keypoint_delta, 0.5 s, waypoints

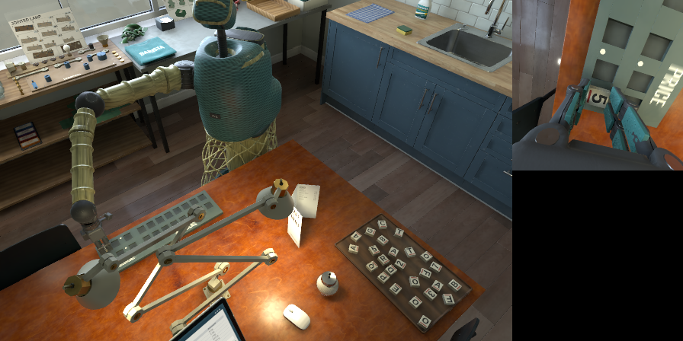R -680 1258 836, -1 100 1, 59 1 -81, 35. Base. Camera 1301, -2 71 71, 100 3 0

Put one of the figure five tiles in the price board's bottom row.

R500504501494500508506500492 B500500500
